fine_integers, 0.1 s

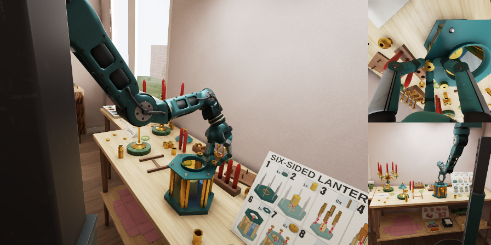R 275 -451 173, 1 0 -100, 52 85 1, 19, tips 0 -19 151, 14 8 151, -15 9 151. Base. Camera -343 -199 544, 93 -18 -33, -16 -98 9
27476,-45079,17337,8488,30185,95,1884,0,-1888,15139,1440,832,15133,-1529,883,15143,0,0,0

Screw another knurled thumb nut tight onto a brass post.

27555,-45203,17425,15693,27230,51,384,0,-542,14542,-315,-185,14111,255,-150,14113,0,0,-2
